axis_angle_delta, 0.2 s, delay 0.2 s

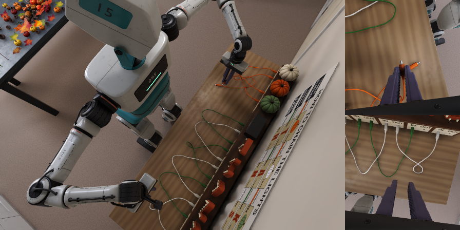R 370 -371 231, 6 0 -100, 0 -100 0, 26. L 351 321 90, -3 -25 -97, -100 10 0, 12. Base. Camera 493 -247 1123, -25 22 -94, 82 57 -9

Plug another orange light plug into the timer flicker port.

right position: 0.0 0.0 0.0
left position: 4.2 -3.6 0.1; rotation: 0.00 -0.02 1.00 35.1; gripper: 0.1
base: 0.0 0.0 0.0
